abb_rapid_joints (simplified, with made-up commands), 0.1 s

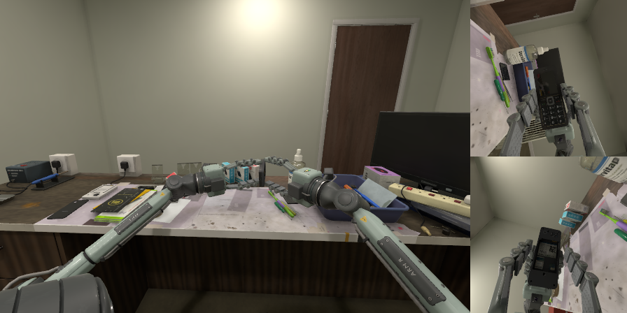R joints 61 -15 -54 67 -101 29 53, 583 406 912, 19 98 -2, 7 -3 -100, 68. L joints -20 53 40 111 -61 34 39, 559 445 909, 91 -40 8, -7 4 100, 51. Torso joints 193. Camera 131 69 1103, 65 72 -25, 74 -67 0
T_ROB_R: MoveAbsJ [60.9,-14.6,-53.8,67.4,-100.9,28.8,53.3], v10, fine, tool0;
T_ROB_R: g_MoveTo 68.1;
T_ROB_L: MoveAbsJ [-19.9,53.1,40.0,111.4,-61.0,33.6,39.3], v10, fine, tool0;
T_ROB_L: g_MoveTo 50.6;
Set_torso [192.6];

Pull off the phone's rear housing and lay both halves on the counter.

T_ROB_R: MoveAbsJ [60.9,-14.6,-53.8,67.5,-101.0,28.8,53.4], v10, fine, tool0;
T_ROB_R: g_MoveTo 40.1;
T_ROB_L: g_MoveTo 40.2;
